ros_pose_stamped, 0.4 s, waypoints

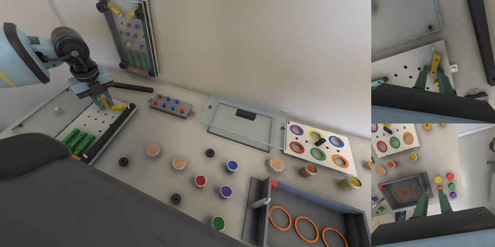R 373 -366 182, 0 0 -100, 0 -100 0, 26. L 443 447 32, 0 0 -100, 87 -49 0, 26. Base. Camera 210 30 429, 55 24 -80, 40 -91 0
right_pose: {position: {x: 0.3725, y: -0.3665, z: 0.1822}, orientation: {x: 1.000, y: 0.000, z: 0.002, w: 0.000}}
right_gripper: {position: 0.0259}
left_pose: {position: {x: 0.4433, y: 0.4467, z: 0.0319}, orientation: {x: -0.862, y: -0.507, z: -0.001, w: 0.001}}
left_gripper: {position: 0.0255}
base: {forward: 0.0000, left: 0.0000, turn_left: 0.000}

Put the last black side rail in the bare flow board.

right_pose: {position: {x: 0.3727, y: -0.3666, z: 0.1821}, orientation: {x: 1.000, y: 0.000, z: 0.002, w: 0.000}}
left_pose: {position: {x: 0.4628, y: 0.4520, z: 0.0795}, orientation: {x: -0.818, y: -0.575, z: -0.004, w: -0.008}}
base: {forward: -0.0001, left: -0.0002, turn_left: 0.000}
